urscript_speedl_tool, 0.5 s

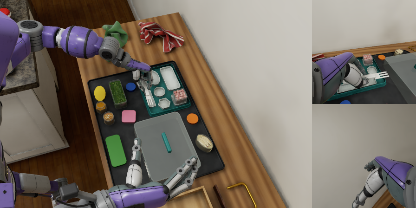R 36 520 209, 37 13 92, 93 -7 -37, 96, tips 15 -12 123, 21 106 124, 4 106 125, -13 107 122. L -9 946 667, 19 86 -48, -92 0 -38, 1, tips 16 -36 124, 17 -60 125, 7 -45 63, -11 -43 56. Base. Camera 1897, 3 85 53, 100 -4 0

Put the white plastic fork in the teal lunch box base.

speedl(in_tool([0.000, 0.000, 0.000, 0.00, 0.00, 0.00]), a=5) # right
rq_move(0) # right
set_thumb([0.000, 0.000, 0.000]) # right
set_index([0.000, 0.000, 0.000]) # right
set_middle([0.000, 0.000, 0.000]) # right
set_ring([0.000, 0.000, 0.000]) # right
speedl(in_tool([-0.087, -0.034, 0.038, 0.02, 0.00, -0.02]), a=5) # left
rq_move(255) # left
set_thumb([0.000, -0.002, -0.001]) # left
set_index([0.000, 0.003, -0.002]) # left
set_middle([0.000, 0.000, 0.000]) # left
set_ring([0.000, 0.000, 0.000]) # left
set_base([0.000, 0.000, 0.000])
